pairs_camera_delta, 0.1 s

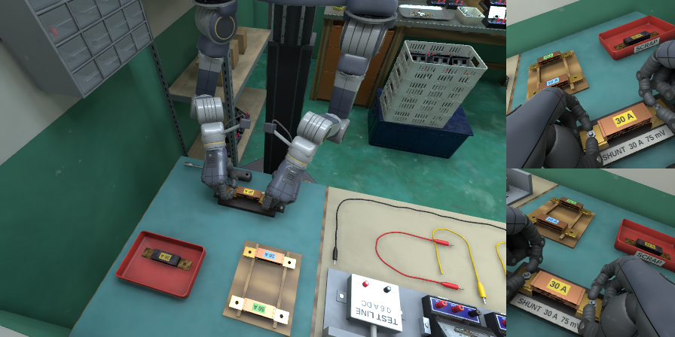R -57 67 727, 36 67 65, -26 74 -62, 0, tips 18 35 106, 19 57 108, 7 44 66, -10 41 59, -22 40 54. L 35 86 710, -36 52 78, 26 -74 62, 3, tips 17 -34 106, 19 -58 108, 7 -45 65, -10 -42 58, -22 -41 52. Base. Camera 633, 0 -64 -77

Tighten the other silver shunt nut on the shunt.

R: position x=-2 y=+0 z=+1 rotation rx=+0.1 ry=+0.1 rz=+0.1 grip=+10 thumb thumb_x=+0 thumb_y=-9 thumb_z=+0 index index_x=-1 index_y=+10 index_z=+0 middle middle_x=+0 middle_y=+0 middle_z=+3 ring ring_x=+0 ring_y=+0 ring_z=+1 little little_x=+1 little_y=+0 little_z=+1 | L: position x=+0 y=+0 z=+1 rotation rx=+0.0 ry=+0.0 rz=-0.1 grip=+9 thumb thumb_x=+0 thumb_y=+8 thumb_z=+0 index index_x=-2 index_y=-10 index_z=+0 middle middle_x=+0 middle_y=+0 middle_z=+2 ring ring_x=+0 ring_y=+2 ring_z=+1 little little_x=+1 little_y=+1 little_z=+2 | base forward=+0 left=+0 turn_left=+0.0
